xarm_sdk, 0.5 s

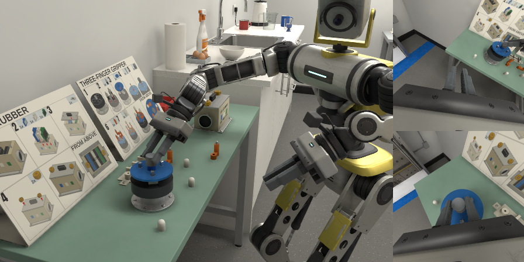R 615 -45 140, 69 24 -68, 34 -94 1, 30. L 471 285 205, 75 -32 -58, -39 -92 0, 13. Base. Camera 908 828 603, -40 -83 -39, -90 43 1
right.set_servo_cartesian([614.7, -44.8, 139.5, 179.5, -47.2, 19.9])
right.set_gripper_position(231)
left.set_servo_cartesian([471.3, 284.8, 204.6, 179.8, -54.8, -22.8])
left.set_gripper_position(100)
base.move(0.0, 0.0, 0.0)

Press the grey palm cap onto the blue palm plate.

right.set_servo_cartesian([614.5, -45.0, 125.1, 179.6, -47.2, 19.9])
right.set_gripper_position(156)
left.set_servo_cartesian([471.4, 285.0, 204.6, 179.8, -54.8, -22.8])
